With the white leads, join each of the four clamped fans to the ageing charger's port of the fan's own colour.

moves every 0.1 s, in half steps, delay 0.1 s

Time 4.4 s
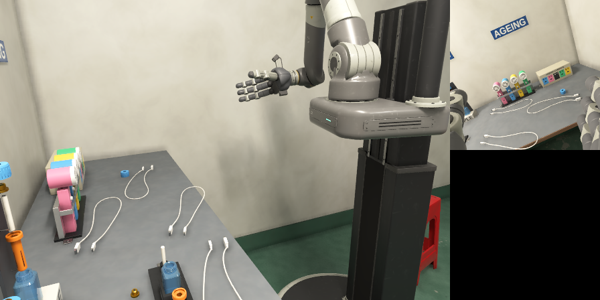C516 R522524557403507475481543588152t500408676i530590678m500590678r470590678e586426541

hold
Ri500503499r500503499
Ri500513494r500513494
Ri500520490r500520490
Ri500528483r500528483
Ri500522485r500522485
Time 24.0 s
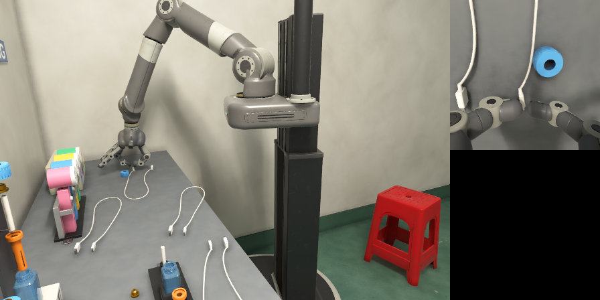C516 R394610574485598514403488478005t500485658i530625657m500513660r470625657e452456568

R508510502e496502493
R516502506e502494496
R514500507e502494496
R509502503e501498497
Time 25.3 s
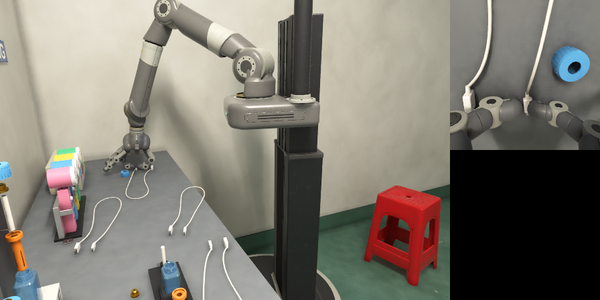C516 R398613576484598514403488477005t500484658i530625657m500513660r470625657e451456566

R502502489502502492500
R503502483502502489500
R501504483
R502506484501500497500
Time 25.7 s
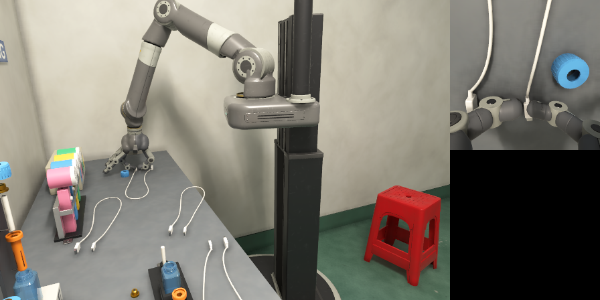C516 R399613573490598516403493478004t500484658i530625657m500512659r470625657e451457566

R502506489m500501502
R499506496m500502502
R500504500
R498504501m500500499
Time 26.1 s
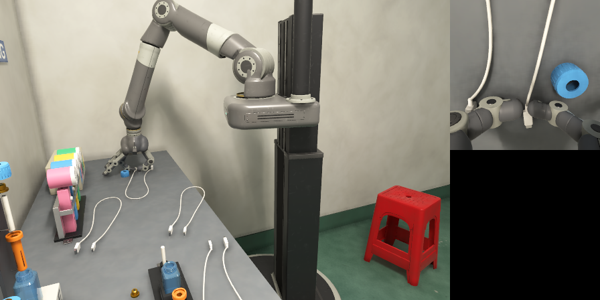C516 R399614572490598516403494478005t500485658i530625657m500513661r470625657e450457565

R498506501
R498506501
hold
Rt500500501
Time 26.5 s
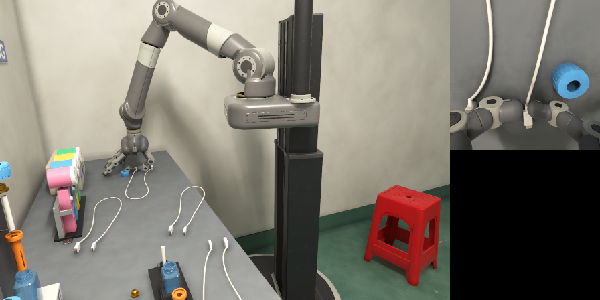C516 R399614572491598516403494478005t500485657i530625657m500513660r470625657e450458565

hold
hold
hold
R497506502t500504501m500495500
hold
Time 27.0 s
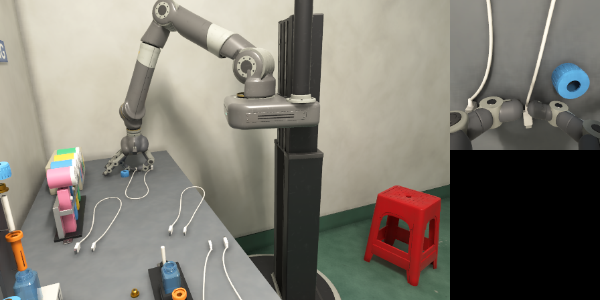C516 R399614572491598516403494478004t500485657i530625657m500513660r470625657e450458566

Rm500495500
R498504501t500503501m500495500
Rt500500499i500499501m500497499r500499501
Rt500503498i500494505m500493496r500494505
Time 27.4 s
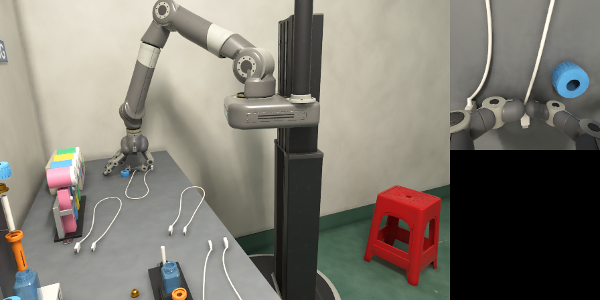C516 R399614572490598516403494478000t500488658i530625657m500510661r470625657e450458566

Rt500505497i500493506m500490494r500493506
Ri500492506r500492506
Rt500507497i500492506m500487493r500492506
R499498503t500512493i500492506m500480487r500492506
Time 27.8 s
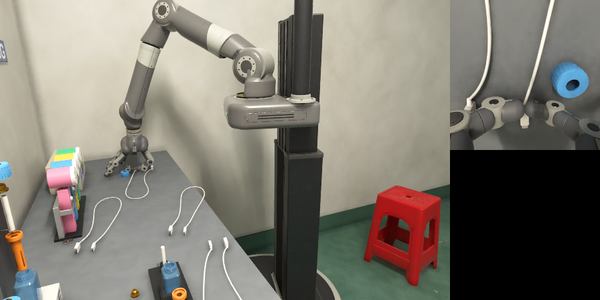C516 R399614572490598516403494478000t500488657i530617663m500509660r470617663e450458566

R501490502t500515491i500492505m500475483r500492505
R500476500t500514491i500492505m500477483r500492505
R500466500t500511493i500492505m500481487r500492505
R500476500t500508496i500492505m500487492r500492505
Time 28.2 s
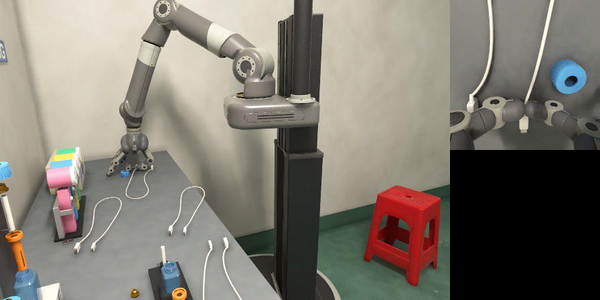C516 R399610572490598516403494478000t500489657i530609669m500508660r470607670e453455566

R500492500t500507496i500492505m500488493r500492505
Ri500492504r500493504
Ri500493503
Ri500509495r500509494
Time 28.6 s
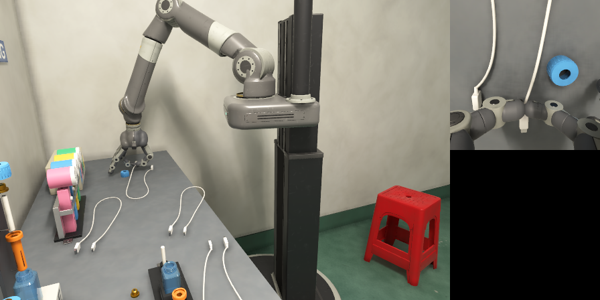C516 R399609572490598516403494478000t500488658i530599674m500508660r470598675e453454567

Ri500515491r500515491
Ri500515491r500515491
Ri500514490r500514490
Ri500513490r500514489
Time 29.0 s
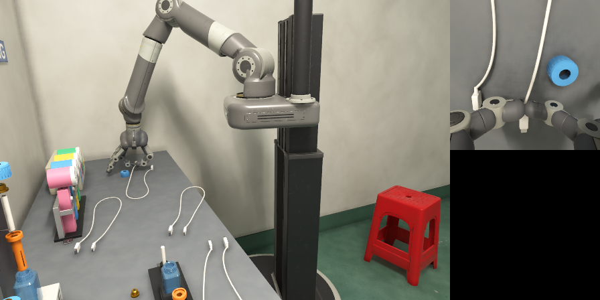C516 R399609572490598516403494478000t500488658i530612666m500508660r470612667e453454567

Ri500511491r500512490
Ri500508494
hold
hold
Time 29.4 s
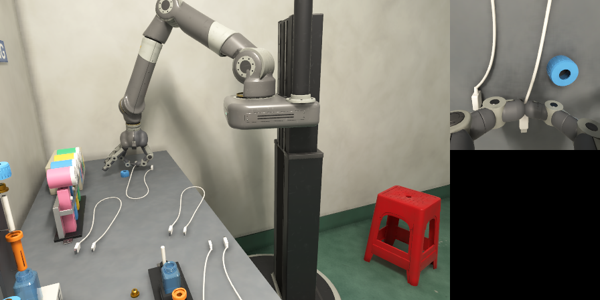C516 R399609572490598516403494478000t500488658i530626656m500508660r470625656e453454567

hold
R505474485511488502500
R511450469520476506500
R510450457522470507500
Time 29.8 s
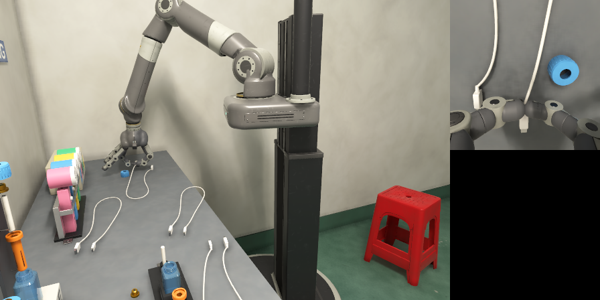C516 R399605571488597520404494472000t500488658i530625657m500508660r470626656e453448557

R509464458517466508500
R507472460514466507500
R506476458514464507500e512474452
R504480455512462507500e512482490
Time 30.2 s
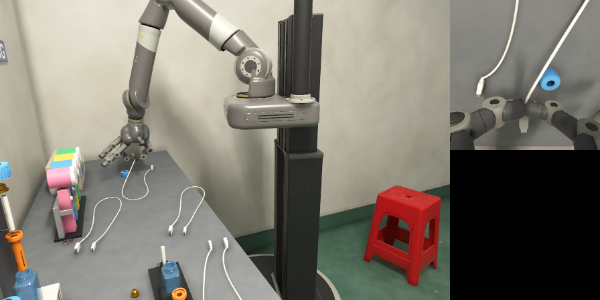C516 R401597561475593527415493448000t500488658i530625657m500508660r470626656e455440541

R502486456509462506500
R502488448506454506500
R501490435504444507500
R496494431502442506500
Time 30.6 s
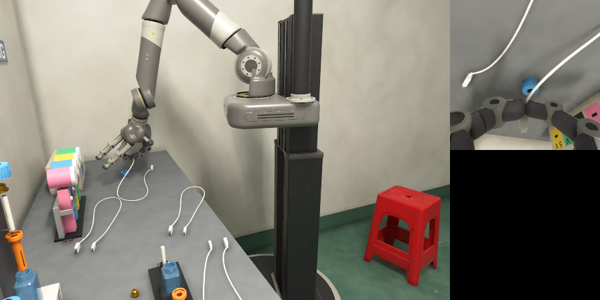C516 R401593550462590522438493422000t500488658i530625657m500508660r470626656e458437544

R491498432499442503500e507506541
R488504431498442501500
R486508431496442498500
R481512427497440495500
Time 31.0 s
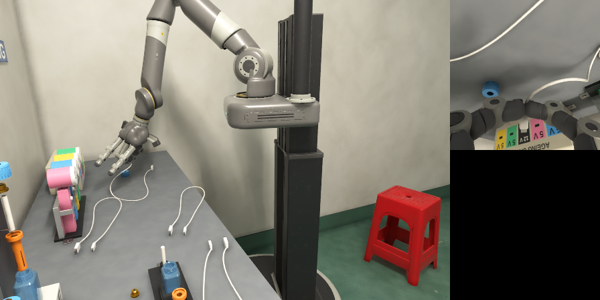C516 R399593534455589503478492403000t500488658i530625657m500508660r470626656e459439550

R475518425499440491500
R468524425500442488500
R461530425500446486500
R455536431502456482500
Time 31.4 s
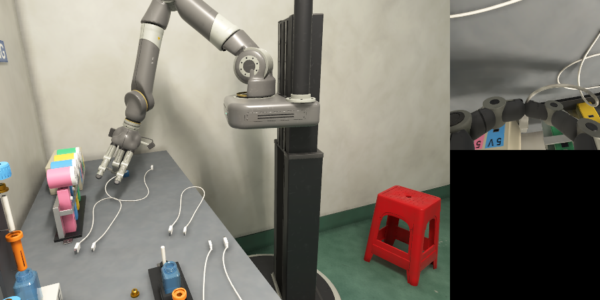C516 R394598517464592485522492403000t500488658i530625657m500508660r470626656e452445545

R452538438503468483500
R457530452504482488500
R469522470503494491500
R484512487503500493500
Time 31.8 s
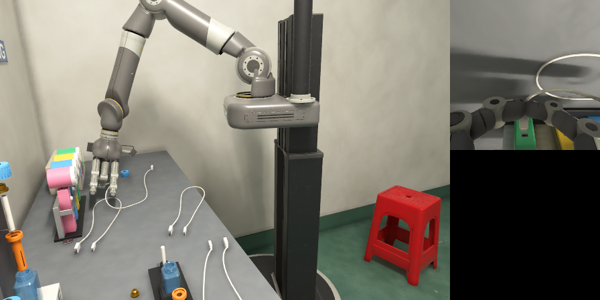C516 R384606504479596481541491409000t500488658i530625657m500508660r470626656e444453530

hold
hold
hold
hold
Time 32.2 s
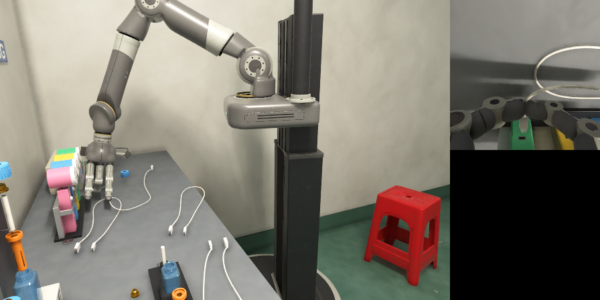C516 R383607504481597482541491409000t500488658i530625657m500508660r470626656e443454528

hold
hold
hold
R492502498493498497500
